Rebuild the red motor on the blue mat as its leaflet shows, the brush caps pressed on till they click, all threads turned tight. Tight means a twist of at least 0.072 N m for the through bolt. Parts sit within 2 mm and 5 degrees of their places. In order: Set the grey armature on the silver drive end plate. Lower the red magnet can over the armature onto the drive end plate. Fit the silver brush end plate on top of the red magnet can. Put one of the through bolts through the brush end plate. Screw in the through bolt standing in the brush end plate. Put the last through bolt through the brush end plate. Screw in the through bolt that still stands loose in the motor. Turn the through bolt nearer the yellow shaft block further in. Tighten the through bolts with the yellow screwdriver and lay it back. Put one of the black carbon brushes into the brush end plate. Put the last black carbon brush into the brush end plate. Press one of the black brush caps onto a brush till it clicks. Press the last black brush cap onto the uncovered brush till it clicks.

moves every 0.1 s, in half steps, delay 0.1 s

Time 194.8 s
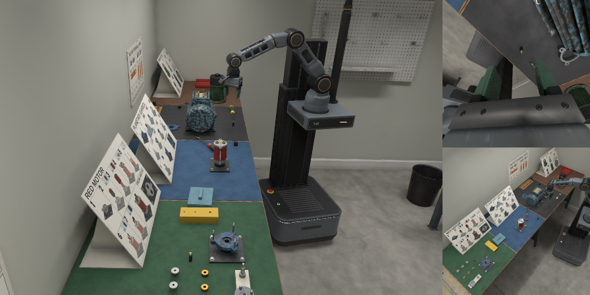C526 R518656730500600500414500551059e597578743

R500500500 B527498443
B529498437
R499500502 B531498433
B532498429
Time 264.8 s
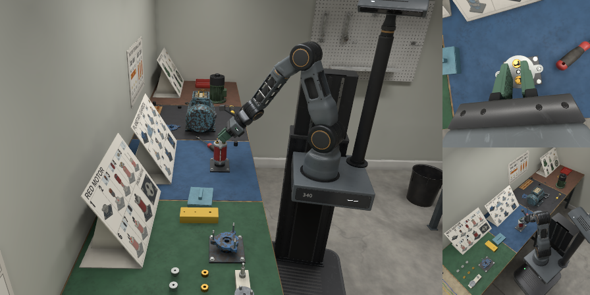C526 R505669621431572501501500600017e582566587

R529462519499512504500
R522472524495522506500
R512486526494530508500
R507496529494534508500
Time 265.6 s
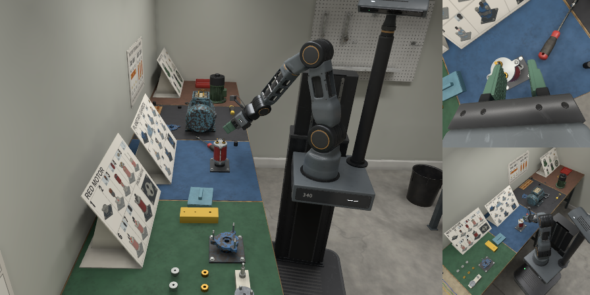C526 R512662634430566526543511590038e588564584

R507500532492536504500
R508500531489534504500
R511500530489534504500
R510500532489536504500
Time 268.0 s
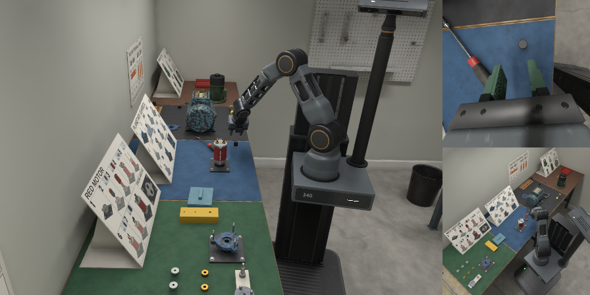C526 R524684666495583556600500509038e568578601

R504518514519504503500
R502512510514502502500
R500508506509502502500
hold
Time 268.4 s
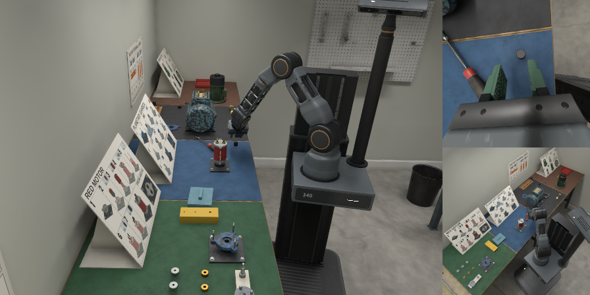C526 R525687669496575566600500507038e565581603

R500500500
hold
hold
R502506507
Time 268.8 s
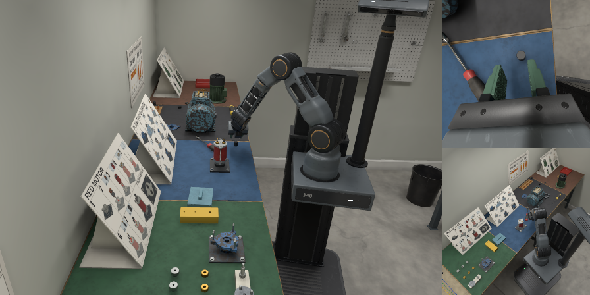C526 R525687669496575566600500506038e565581603

R504516517
R505530528
R506542536
R505544541
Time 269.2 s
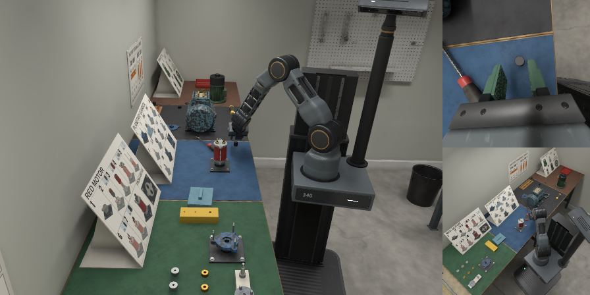C526 R526695676496575566600500506038e563586608

R502540538
R501530527
R499520517
R501510508
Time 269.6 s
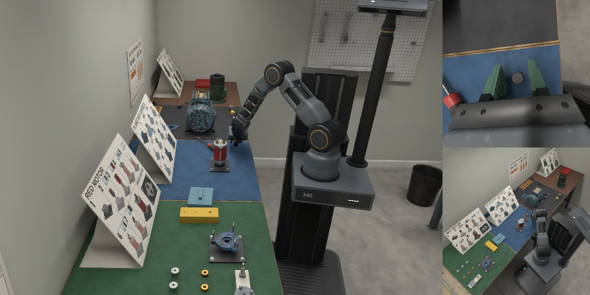C526 R526701681496575566600500506038e561592614

R500502503
hold
R498500499500500500462
R500500500
hold
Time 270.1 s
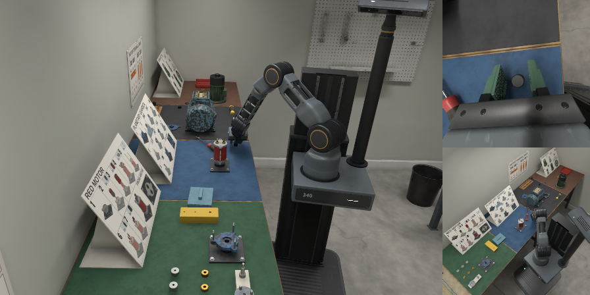C526 R526701681496575566600500506035e561593614

hold
hold
hold
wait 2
R500486500
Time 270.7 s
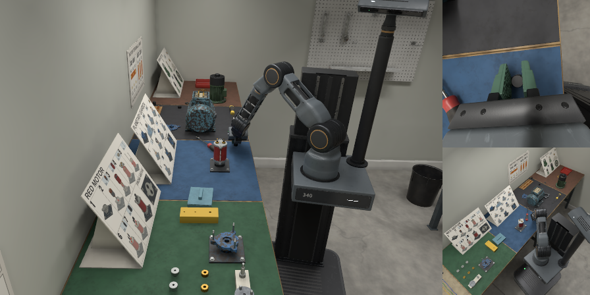C526 R526701681496575566600500506020e561593614

R498470499
R498446493500498500500
R495426488501496498500
R488414474500492500500
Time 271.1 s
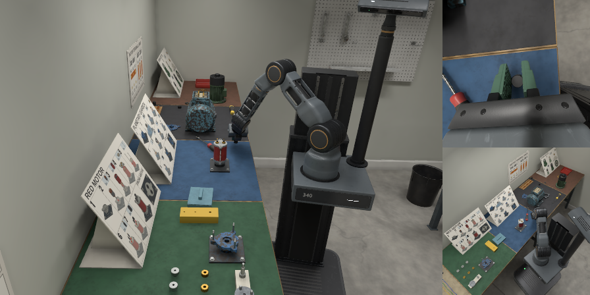C526 R526692681495575566600500508020e565585609

R481410460500486500500
R476410454500484500500
R475412450500484500500
R471420441500480500500
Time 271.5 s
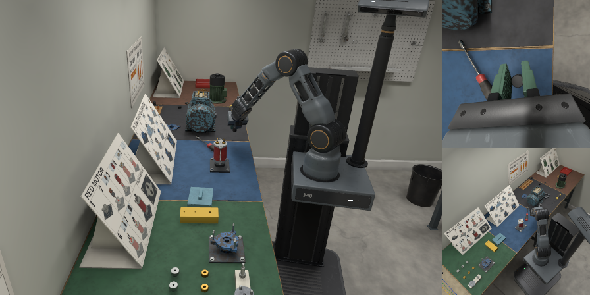C526 R520670670487574566598500519020e573573597

R466430432500476500500
R460448421500474500500
R456464413498472499500
R454482406498470499500
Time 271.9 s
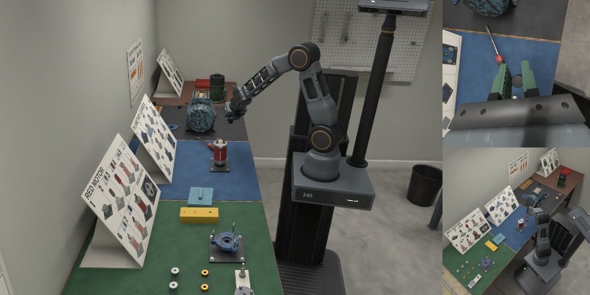C526 R513658655476574562593500536020e580566585

R453494405500470500500
R453500405500468500500
R454506406500470500500
R464522425500478500500
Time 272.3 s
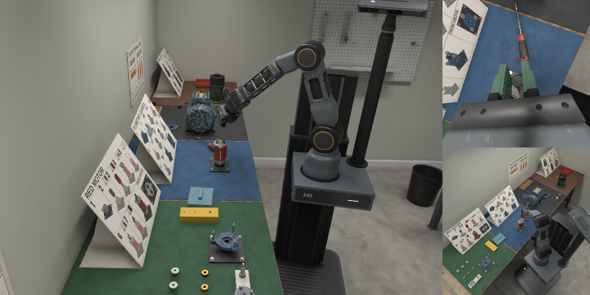C526 R502656634463574555582499557020e581565579

R475538450497486500500
R487536476497492500500
R496524492
R500512497
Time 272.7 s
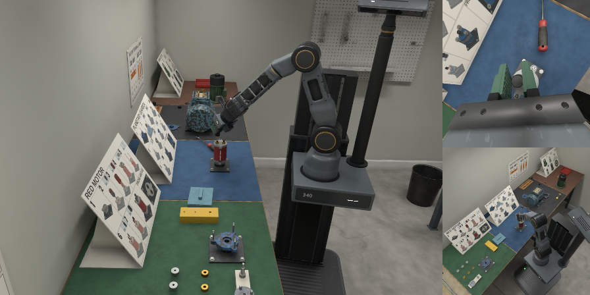C526 R498663625458575551577500564020e577566579

hold
hold
hold
R500502500
R500504500
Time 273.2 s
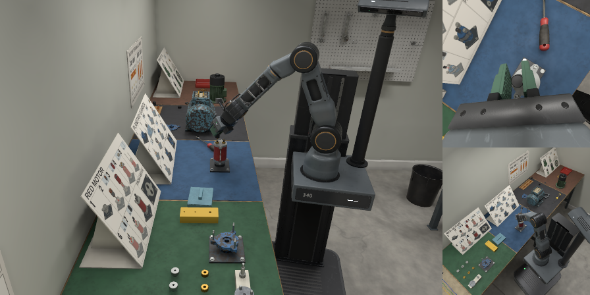C526 R498664625457575551577500564020e576567579

R501506498
R501508498
R500510500
R500512500
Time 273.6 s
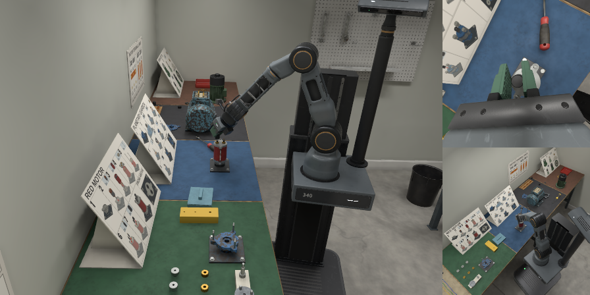C526 R498665624458575551577500564020e575567579

R500510500
R500510500
R500510500
R500510500
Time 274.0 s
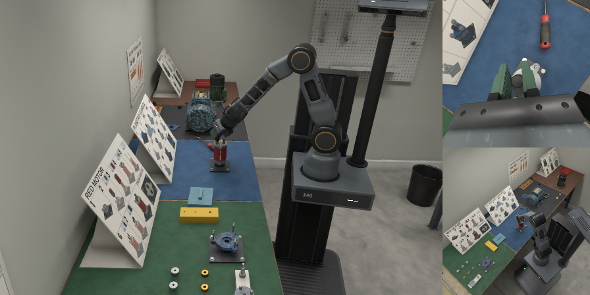C526 R498668624457575551577500564020e574568580

R500510500
R500510500
R500510500
R500510500
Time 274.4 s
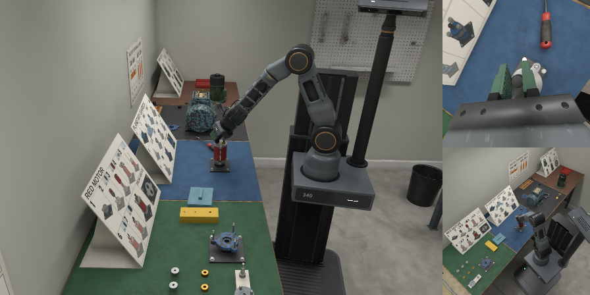C526 R498670624458575551577500564020e572569580

R500512500
R500516500
R500520500
R500526500
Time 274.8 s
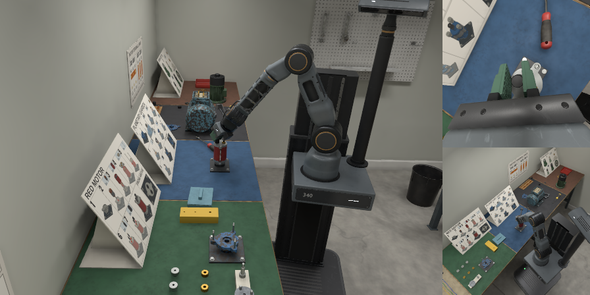C526 R498670624457574552577500564020e572569580

R497500500500500500500
R499496502498500499500
hold
hold
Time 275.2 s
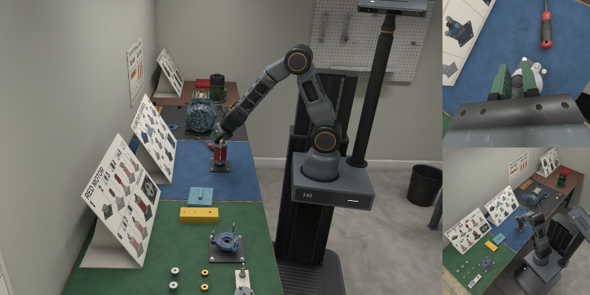C526 R498671624457574551577500564020e572569580

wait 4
R500494500
hold
R500492500
R500490500
